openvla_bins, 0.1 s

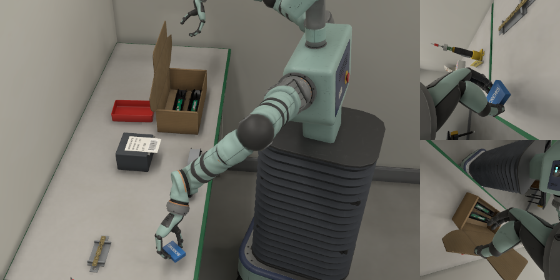R -88 -443 2104, -72 62 31, 58 78 -23, 51, tips 13 8 105, 18 72 106, 4 72 105. L -108 315 1513, 25 89 38, 75 -43 51, 35, tips 13 -11 104, 18 -58 105, 3 -59 105. Base. Camera 1270, 0 -77 -64

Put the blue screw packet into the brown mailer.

128 128 128 128 128 128 164 128 128 128 128 128 128 128 128 128 122 118 134 129 139 137 65 128 128 128 128 128 128 128 128 128 128 128 128
